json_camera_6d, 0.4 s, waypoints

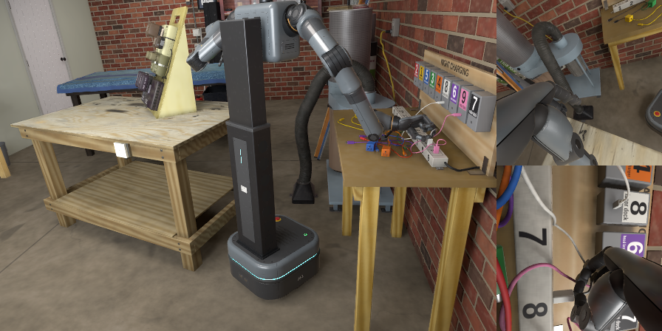R 731 -114 1404, 55 64 -54, 79 -61 8, 0, tips 17 35 106, 24 48 108, 6 45 63, -14 43 56. L -116 -614 2178, -6 97 24, -94 3 -33, 71, tips 17 13 122, 29 -104 124, 6 -44 75, -13 -40 67. Base. Camera 1438, -8 -92 -39
{"right": {"position": [0.731, -0.114, 1.404], "rotation": [0.279, 0.473, 0.835, 0.790, -0.608, 0.080], "gripper": 0.000, "thumb": [0.017, 0.035, 0.106], "index": [0.024, 0.048, 0.108], "middle": [0.006, 0.045, 0.063], "ring": [-0.014, 0.043, 0.056]}, "left": {"position": [-0.116, -0.614, 2.178], "rotation": [0.327, 0.245, -0.913, -0.943, 0.026, -0.331], "gripper": 0.071, "thumb": [0.017, 0.013, 0.122], "index": [0.029, -0.104, 0.124], "middle": [0.006, -0.044, 0.075], "ring": [-0.013, -0.040, 0.067]}, "base": [0.000, 0.000, 0.000]}

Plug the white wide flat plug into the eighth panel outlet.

{"right": {"position": [0.731, -0.117, 1.404], "rotation": [0.273, 0.475, 0.836, 0.794, -0.602, 0.083], "gripper": 0.000, "thumb": [0.019, 0.044, 0.102], "index": [0.023, 0.036, 0.100], "middle": [0.006, 0.045, 0.063], "ring": [-0.013, 0.042, 0.057]}, "left": {"position": [-0.114, -0.615, 2.176], "rotation": [0.327, 0.247, -0.912, -0.943, 0.024, -0.332], "gripper": 0.071, "thumb": [0.017, 0.013, 0.122], "index": [0.029, -0.106, 0.124], "middle": [0.006, -0.044, 0.075], "ring": [-0.013, -0.040, 0.066]}, "base": [0.000, 0.000, 0.000]}
